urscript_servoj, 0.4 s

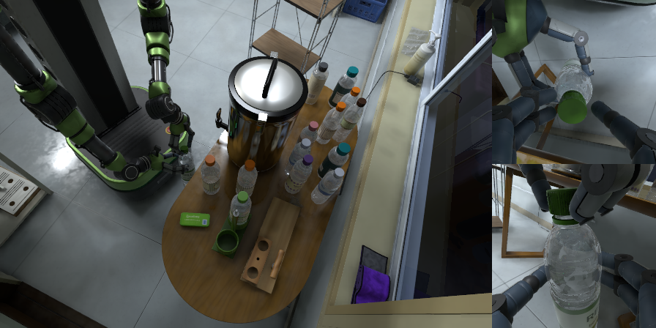R joints -14 -2 37 91 -61 -61, 371 24 349, 69 70 -20, 71 -60 36, 50, tips 0 -34 145, 12 33 146, -12 33 147. L joints -42 -13 97 -28 -94 -37, 355 49 421, 29 -22 -93, -4 97 -24, 39, tips 0 28 146, 12 -27 146, -12 -27 147. Torso joints 354. Base. Camera 867 -315 1435, -24 41 -88, 77 63 9
servoj([-0.2440, -0.0271, 0.6390, 1.5914, -1.0706, -1.0670]) # right
rq_move(154) # right
set_thumb([0.000, -0.034, 0.145]) # right
set_index([0.012, 0.033, 0.146]) # right
set_middle([-0.012, 0.033, 0.147]) # right
servoj([-0.7356, -0.2327, 1.6917, -0.4909, -1.6327, -0.6440]) # left
rq_move(177) # left
set_thumb([0.000, 0.028, 0.146]) # left
set_index([0.012, -0.027, 0.146]) # left
set_middle([-0.012, -0.027, 0.147]) # left
set_torso([0.354])
set_base([0.000, 0.000, 0.0000])

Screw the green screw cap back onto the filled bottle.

servoj([-0.2441, -0.0301, 0.6444, 1.5912, -1.0696, -1.0683]) # right
rq_move(184) # right
set_thumb([0.000, -0.017, 0.141]) # right
set_index([0.012, 0.020, 0.144]) # right
set_middle([-0.012, 0.020, 0.144]) # right
servoj([-0.5430, -0.1809, 1.6722, 0.0210, -1.8190, -0.0235]) # left
set_index([0.012, -0.027, 0.147]) # left
set_base([0.000, 0.000, 0.0001])
